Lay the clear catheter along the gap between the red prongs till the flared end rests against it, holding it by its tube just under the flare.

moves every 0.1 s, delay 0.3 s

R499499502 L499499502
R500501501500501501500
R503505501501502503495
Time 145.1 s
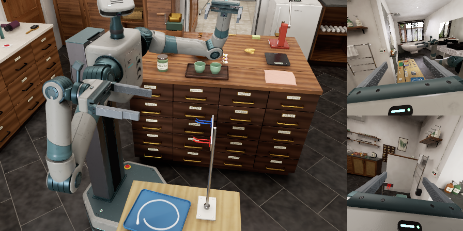C536 R481621429598507482482493402128e405699432 L553602573477509403403496522128e558676666

R507513500503503507500
R512522499506505512490
R516530498508508516500
R518535497509510517486
R518538497510511518500
R517540496510511518482
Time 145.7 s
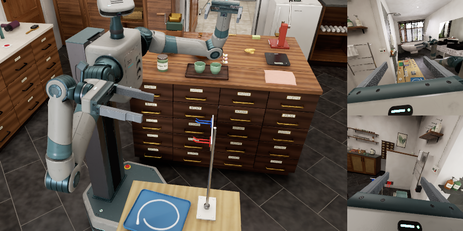C536 R484626429596517478478496402113e402695431 L553602573477509403403496523128e558676666

R516542496510512517500
R514545495510513516483
R512546496510514515500
R510548496510515515487
R508549496510515514500
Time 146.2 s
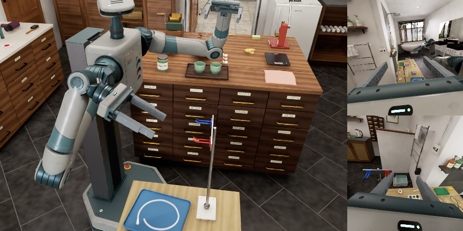C536 R492643427584544468463502407066e398685428 L553602573477509403403496522128e558676666

R506550496510516513495
R504551496510517512500e497475495
R501553497510518511500e496476495
R498554498510519510500
R495555500510519509500
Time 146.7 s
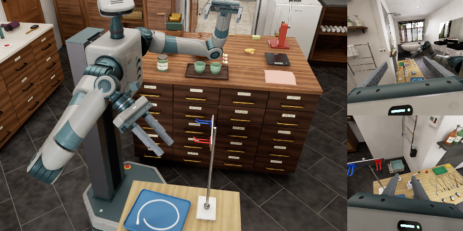C536 R497664424564565460443505418046e396676426 L553602573477509403403496522128e558676667

R492554501509519508500
R489555502509520507500
R485555504508520506500
R483555506508521506500
R480555508508521505500e503483498
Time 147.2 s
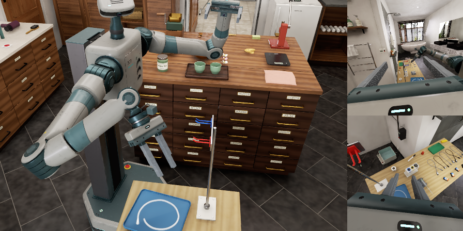C536 R496688423542579455422507437046e396669425 L553602573477509403403496522128e559676666

R478555509507521505500
R476555512507521504500
R475553513506521503500e509464495
R474551515506521503500e515444492
R472550516505520503500
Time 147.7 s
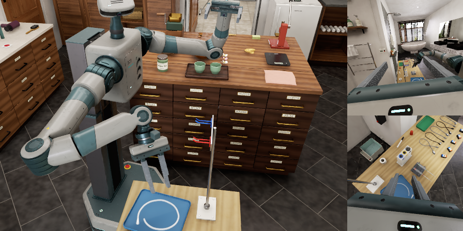C536 R489712426522587455407505465046e396664424 L553602573477509403403496523128e558676667

R471551519505520503500
R469552522505520502500
R469552524506520502500
R470548524505518501500e538489497
R473541522504515501500e536495498
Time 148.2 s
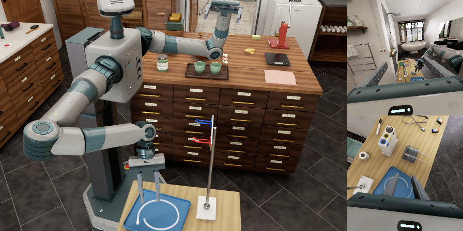C536 R478734432505590457400502494046e407642421 L553602573477509403403496522128e558676667

R480530518e526499498
R487519513
R493509507
R496503503501501500500
hold
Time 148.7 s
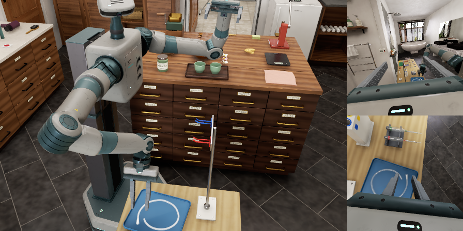C536 R467752440494592462401500516046e419640421 L553602573477509403403496522128e558675667

hold
hold
hold
hold
R499498501
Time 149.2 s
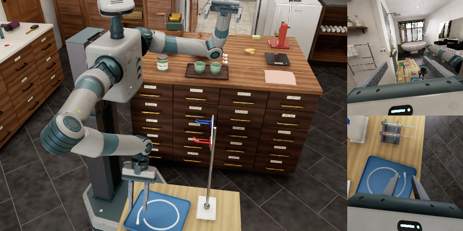C536 R466754441493593463401500517046e419641421 L553602573477509403403496523128e558676667

hold
hold
R499498501
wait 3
R498505505501498500497
R498511508502497499500
R497519511504495498497
R497525512505494498500
R498527510504494498497
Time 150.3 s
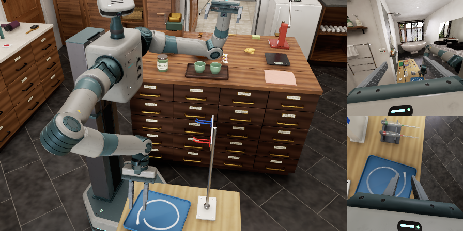C536 R465755442494593464401500516043e419641420 L553602573477509403403496523128e558676667

R499526507503495499500
R499521505502497499497
R500517503e518503500
R499511502501499499497e517499501
R499507501e516495501
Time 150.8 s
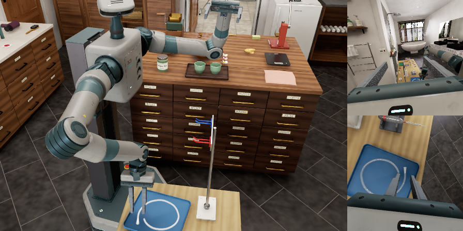C536 R465766445498595468400501508034e423645420 L553602573477509403403496522128e558675667

R499503501500500500497e511496500
Re507498500
R499499501500500500497
hold
R499499501500500500497
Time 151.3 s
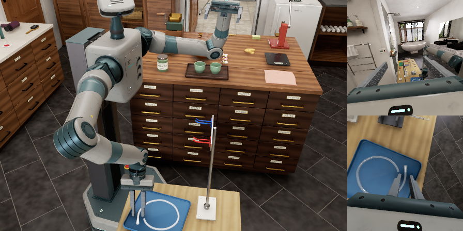C536 R465769445499595469400501508028e428645420 L553602573477509403403496522128e559676667

hold
R500499501500500500497
hold
R499498500500500500497
R499498500
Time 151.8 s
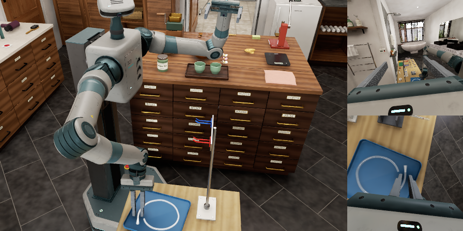C536 R465769446499595469400501508019e428645420 L553602573477509403403496523128e559676666

R499499501500500500497
hold
R500499501500500500497
hold
R499499500500500500497
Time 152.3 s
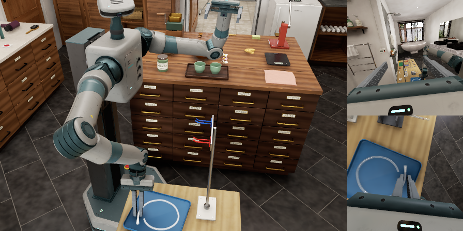C536 R465769446499595469400501508013e428644420 L553602573477509403403496523128e559676666

R499499501
hold
hold
hold
R500494500
R501489500
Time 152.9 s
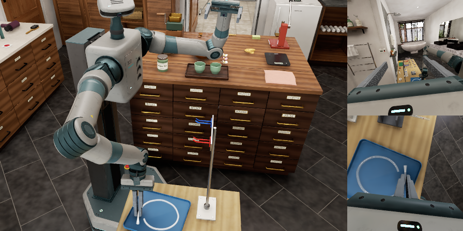C536 R465769446499595469400501508007e428644420 L553602573477509403403496523128e559676666

R506479498499497499500
R513471495499494499500e489483501
R523463490499489498500e486476502
R533459486499484498500e489471503
R538459484499480497500e492469505
R538461484498478497500e494468505
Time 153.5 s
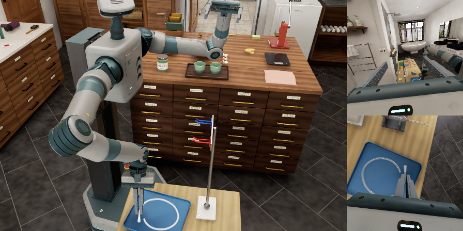C536 R468763444501595469400502504007e423640421 L553602573477509403403496523128e559676667

R535463485498478496500e493468506
R531465487498477496500e492469507
R528466489498477496500e493468508
R526467491497477496500e495467509
R523468492497477495500e494466511
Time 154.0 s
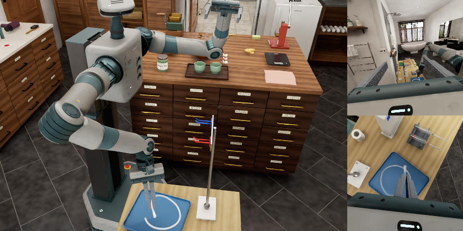C536 R483747438514594470404506474007e418627423 L553602573477509403403496523128e558676667

R521468493497477495500
R518467494497477495500
R516467495497478494500
R514467496497478494500e492464517
R513466497497478493500e493463518
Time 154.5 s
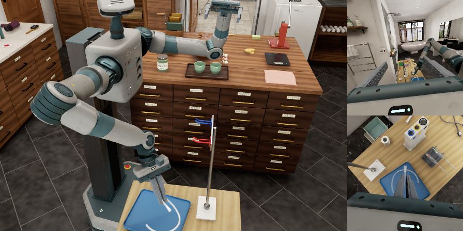C536 R494734434530592474418511443007e415613428 L553602573477509403403496523128e558676667

R512466498497478493500
R510466500497478492500
R509466501497478491500
R507466501497479490500
R506466502497480489500
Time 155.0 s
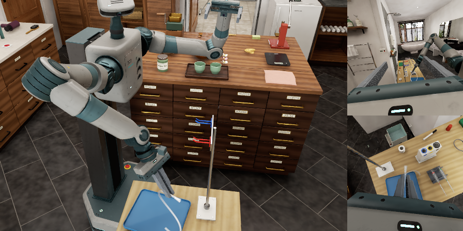C536 R500720433546587483442515420007e410598435 L553602573477509403403496523128e558676667

R505467503497480488500
R504467504497481487500
R503468505497481486500
R502468506497483484500
R502469507497484483500
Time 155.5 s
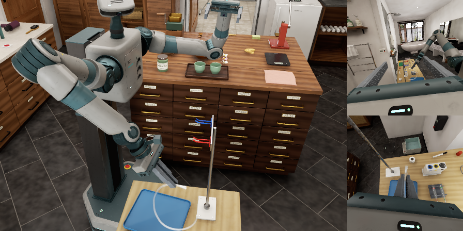C536 R503706433562578496471518406007e402590441 L553602573477509403403496523128e558676667

R502470508498485482500
R501471508499486481500
R501472508500487480500
R502473509500489479500
R502474510501490478500
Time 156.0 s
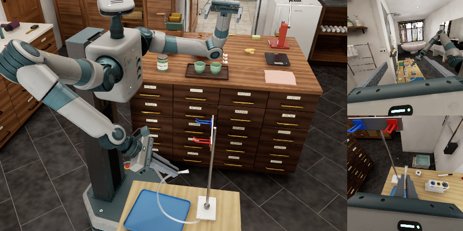C536 R504694435578562510499517402007e387596442 L552602573477509403403496523128e558676667

R502475510501492477500
R502476511502493477500
R503477511502494477500
R504478511502496477500
R504479511503497477500
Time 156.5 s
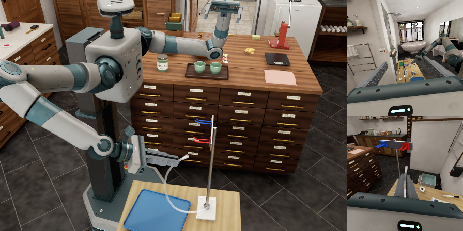C536 R505683438591535523519516403007e374614439 L553602573477509403403496523128e558676667

R504480511503498477500
R504482511503498478500
R504485510503499481500
R504487509502499483500
R503489507502500486500
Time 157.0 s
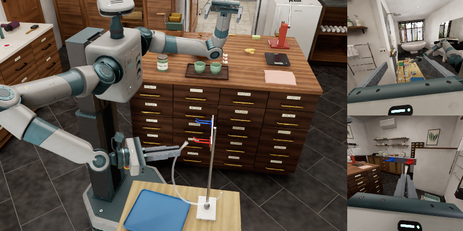C536 R507674443596503529529512405007e370631436 L553602573477509403403496523128e558676667

R503492506501500489500
R502494504501500492500
R501496504501500495500
hold
hold
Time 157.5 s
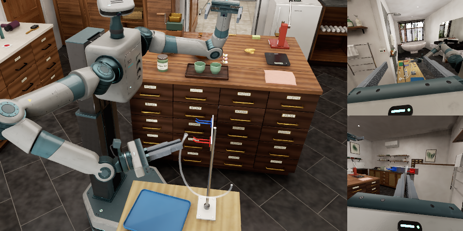C536 R508670445594482530532508405007e373638433 L553602573477509403403496523128e558676667

hold
hold
hold
R500498502
hold
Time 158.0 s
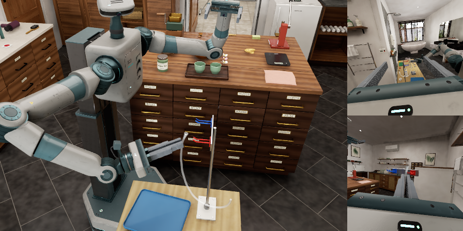C536 R509670446593478529532508406007e374639432 L553602573477509403403496523128e558676667

hold
hold
R499499502
Re499505500
hold
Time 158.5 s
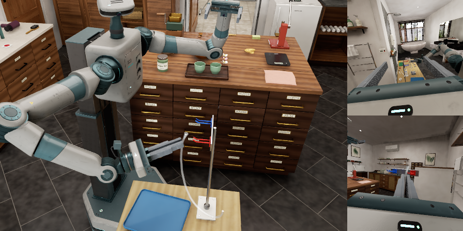C536 R509669446593478530532508406007e374639432 L553602573477509403403496523128e558676667

hold
hold
hold
hold
hold
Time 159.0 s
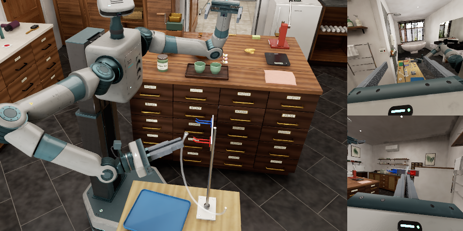C536 R509669446593478530532508406007e373640433 L553602573477509403403496523128e559676666

hold
hold
hold
hold
hold
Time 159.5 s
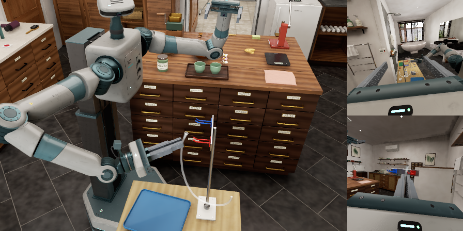C536 R509669446593478530532508406007e373640433 L553602573477509403403496523128e559676666

hold
R502498501
R506498501
R511498501
R515498500
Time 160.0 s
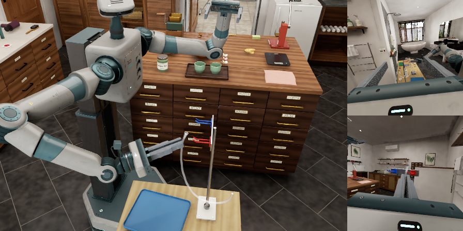C536 R509670446593478530532508406007e373640432 L553602573477509403403496523128e559676666

R516498500
R516498499
R515500499
R514502499
R513503499
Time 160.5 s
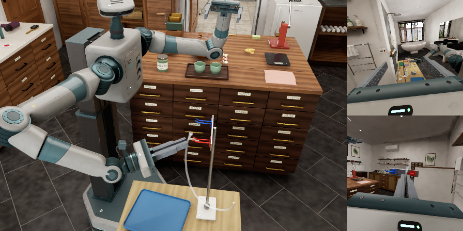C536 R514669446593478530532508406007e377643430 L553602573477509403403496522128e559676666

R512503499
R511503499
R510503500
R508504501
R505506501
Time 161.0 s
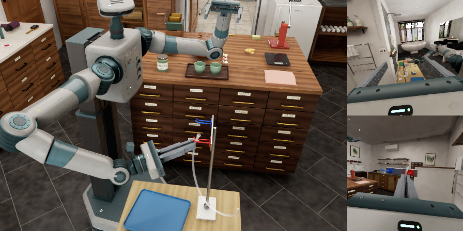C536 R520671445593478530532508406007e382646428 L553602573477509403403496523128e559676667

R503505501
R501504501
hold
hold
hold
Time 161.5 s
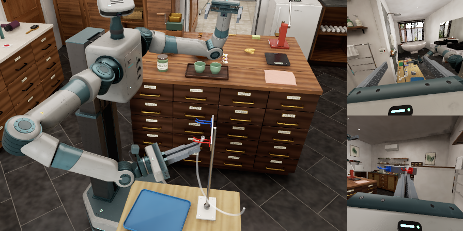C536 R523673444593478530532508406007e385648427 L553602573477509403403496523128e559676667

hold
hold
hold
hold
hold
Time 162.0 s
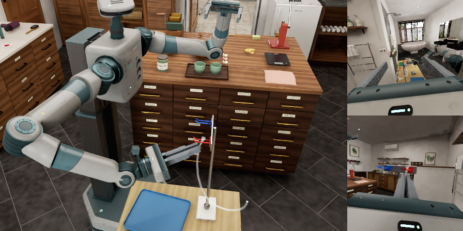C536 R523673444593478530532508406007e385648427 L553602573477509403403496523128e559676667

hold
hold
hold
hold
hold
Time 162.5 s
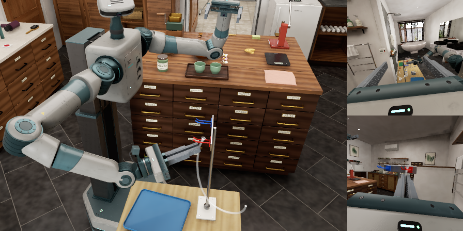C536 R523673444593478530532508406007e385648427 L553602573477509403403496523128e559676667

R499499502500500500525
hold
hold
hold
R497499501
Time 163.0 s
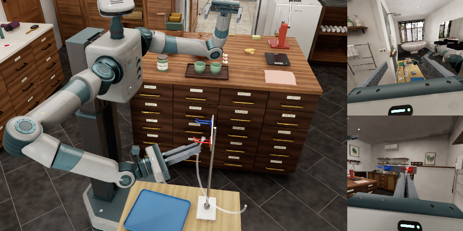C536 R523674444593478530532508406032e385648427 L553602573477509403403496523128e559676667

R494500500
R487502497
R478504495
R468506492499500500516
R460508490
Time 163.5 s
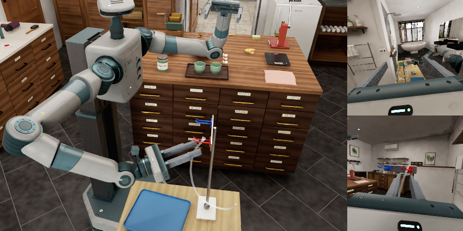C536 R522674444593478529532508406032e384647427 L553602573477509403403496523128e559676667

R456508488500500500521
R455508488
R460508489e485490509
R469506492e488494507
R480504496
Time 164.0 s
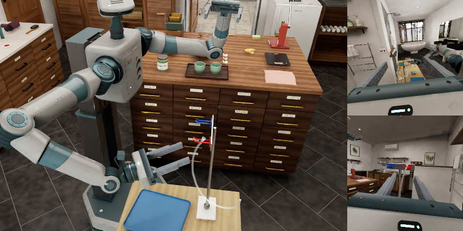C536 R508677440593479529531508405067e376640431 L552602573477509403403496523128e559676667

R489501498
R495499500500499499503
R498499501
hold
R499499502499500500500
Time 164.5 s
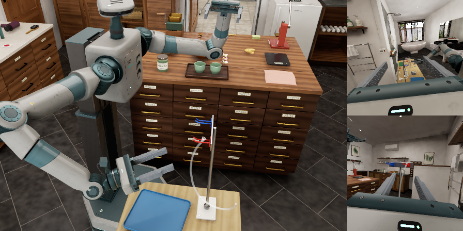C536 R498679436593478529532508405067e372638433 L553602573477509403403496523128e558676667

hold
hold
hold
R500499501
hold
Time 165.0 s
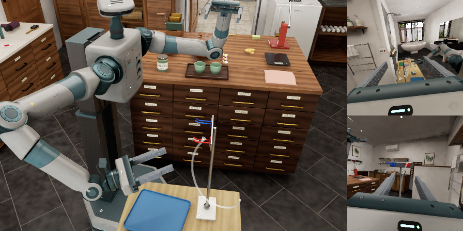C536 R498680436593478530532507406070e372638433 L553602573477509403403496523128e559676666

hold
hold
hold
hold
hold
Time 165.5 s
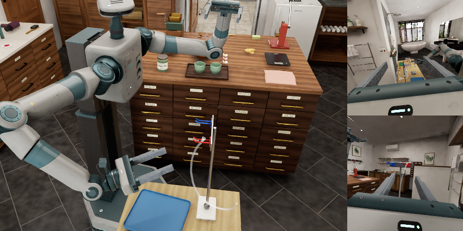C536 R498680436593478530532507406070e373639433 L553602573477509403403496523128e558676667

hold
hold
hold
hold
hold
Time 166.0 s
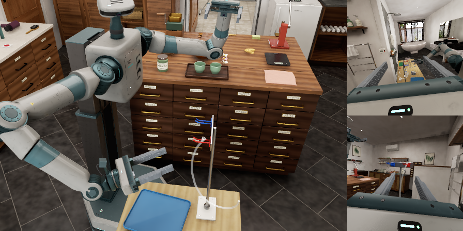C536 R498680436593478530532507406070e373639433 L553602573477509403403496523128e558676667

hold
hold
hold
hold
hold
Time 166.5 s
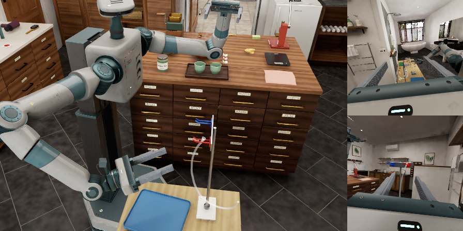C536 R498680436593478530532507406070e373639433 L553602573477509403403496523128e558676667

hold
hold
hold
hold
hold
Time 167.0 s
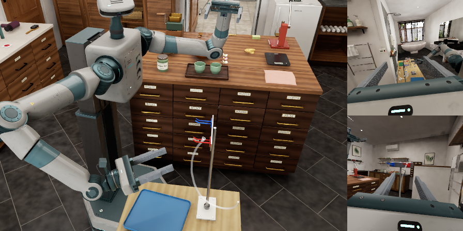C536 R498680436593478530532507406070e373639433 L553602573477509403403496523128e558676667

done
